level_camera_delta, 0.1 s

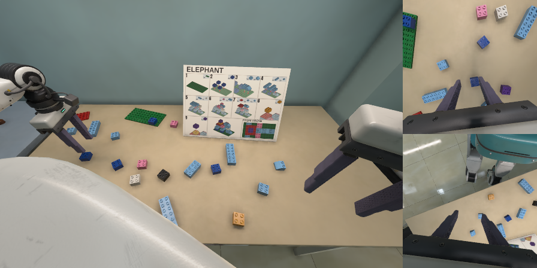R 244 270 102, 0 100 0, -87 0 50, 70. L -444 427 358, 1 100 1, 8 1 -100, 54. Base. Head 30 47. Camera 503, 0 73 69, 100 0 0

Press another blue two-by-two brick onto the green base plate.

R500500500500500500500 L481505482499497500500 B500500500
